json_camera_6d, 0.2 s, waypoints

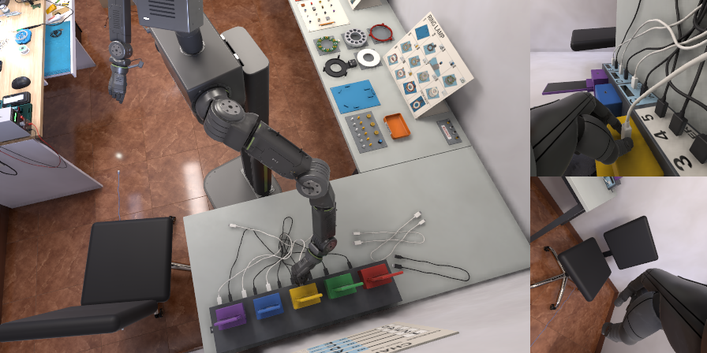R -616 -337 1293, -42 38 82, 9 92 -38, 15, tips 13 20 105, 13 59 105, 6 37 62, -8 34 55, -18 33 50. L 137 402 1144, 13 92 37, 98 -18 9, 3, tips 16 -29 103, 13 -52 106, 5 -38 52, -9 -36 47, -18 -35 43. Base. Camera 2103, -1 -38 -93
{"right": {"position": [-0.616, -0.337, 1.293], "rotation": [0.903, 0.086, 0.421, 0.091, 0.919, -0.383], "gripper": 0.015, "thumb": [0.013, 0.020, 0.105], "index": [0.013, 0.059, 0.105], "middle": [0.006, 0.037, 0.062], "ring": [-0.008, 0.034, 0.055], "little": [-0.018, 0.033, 0.050]}, "left": {"position": [0.137, 0.402, 1.144], "rotation": [-0.147, -0.352, 0.924, 0.980, -0.177, 0.089], "gripper": 0.003, "thumb": [0.016, -0.029, 0.103], "index": [0.013, -0.052, 0.106], "middle": [0.005, -0.038, 0.052], "ring": [-0.009, -0.036, 0.047], "little": [-0.018, -0.035, 0.043]}, "base": [0.000, 0.000, 0.000]}

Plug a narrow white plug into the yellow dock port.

{"right": {"position": [-0.616, -0.336, 1.293], "rotation": [0.903, 0.085, 0.420, 0.091, 0.920, -0.382], "gripper": 0.015, "thumb": [0.013, 0.020, 0.105], "index": [0.013, 0.059, 0.105], "middle": [0.006, 0.036, 0.061], "ring": [-0.008, 0.034, 0.055], "little": [-0.018, 0.033, 0.049]}, "left": {"position": [0.137, 0.402, 1.144], "rotation": [-0.147, -0.352, 0.924, 0.980, -0.179, 0.088], "gripper": 0.005, "thumb": [0.016, -0.027, 0.103], "index": [0.014, -0.054, 0.105], "middle": [0.005, -0.038, 0.052], "ring": [-0.009, -0.037, 0.046], "little": [-0.018, -0.035, 0.043]}, "base": [0.000, 0.000, 0.000]}
